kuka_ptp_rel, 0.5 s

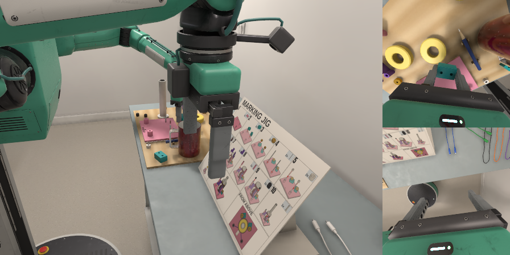R joints 11 112 1 105 114 -96 14, 424 -549 384, 0 0 -100, 0 -100 0, 110. L joints 90 39 -105 101 87 -75 18, 583 177 90, 1 0 -100, -70 -71 -1, 43. Torso joints 659. Base. Camera 313 -871 579, 26 86 -44, 96 -27 2

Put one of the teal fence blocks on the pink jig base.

L: PTP_REL {A1 0.25, A2 3.88, A3 -0.23, A4 7.74, A5 -2.16, A6 -0.24, A7 0.27}
L: GRIP(34.5)
